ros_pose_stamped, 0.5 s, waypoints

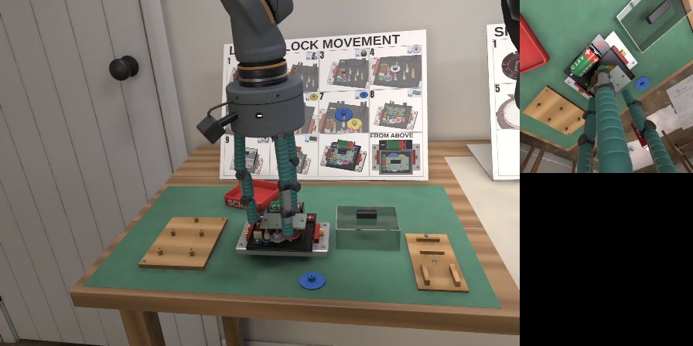R 458 -327 861, -1 -1 -100, -100 -1 1, 60. Base. Camera 354 198 1168, 21 -89 -41, -98 -19 -9
pose: {position: {x: 0.4575, y: -0.3272, z: 0.8613}, orientation: {x: 0.710, y: -0.704, z: -0.002, w: 0.006}}
gripper: {position: 0.0600}
base: {forward: 0.0000, left: 0.0000, turn_left: 0.000}

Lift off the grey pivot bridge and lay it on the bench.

pose: {position: {x: 0.4567, y: -0.3275, z: 0.8614}, orientation: {x: 0.710, y: -0.704, z: 0.001, w: 0.005}}
gripper: {position: 0.0200}
base: {forward: -0.0001, left: 0.0000, turn_left: 0.000}
